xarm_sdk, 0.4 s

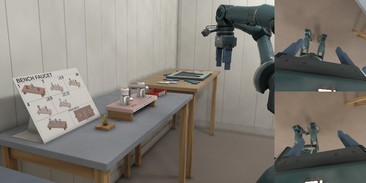R 282 -307 318, 0 0 -100, 0 -100 0, 110. L 351 -32 317, 0 0 -100, 0 -100 0, 110. Base. Camera 674 1074 434, 3 -98 -20, -100 -3 0
right.set_servo_cartesian([281.7, -307.1, 317.5, 180.0, 0.0, -0.1])
right.set_gripper_position(850)
left.set_servo_cartesian([350.8, -32.3, 316.7, 180.0, 0.0, 0.0])
left.set_gripper_position(850)
base.move(0.0, 0.0, 0.0)

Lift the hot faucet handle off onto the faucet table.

base.move(7.1, -2.7, -0.5)
